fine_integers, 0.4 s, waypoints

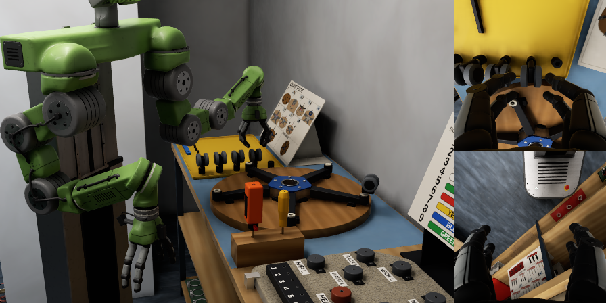R 266 -180 53, 0 0 -100, 0 100 0, 126, tips 18 -74 147, 18 74 147, -18 74 147, -18 -74 147. L 119 704 117, 5 -6 -100, 74 67 0, 47, tips 18 32 147, 18 -32 146, -18 -31 146, -18 32 147. Base. Camera 1048 -1172 782, -46 83 -32, 87 49 -1
26581,-18002,5277,-2,-31405,18,12610,1842,-7384,14667,1842,7366,14673,-1842,7366,14673,-1842,-7365,14673,11852,70399,11651,12373,28064,-503,4735,1797,3178,14695,1842,-3157,14611,-1842,-3119,14617,-1842,3168,14695,0,0,0

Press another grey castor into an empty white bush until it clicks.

26583,-17999,5270,0,-31397,15,12610,1842,-7381,14669,1842,7362,14674,-1842,7362,14674,-1842,-7362,14675,12087,70384,11563,12368,28098,-485,4734,1800,3177,14699,1842,-3178,14611,-1842,-3082,14617,-1842,3160,14701,19,-12,0
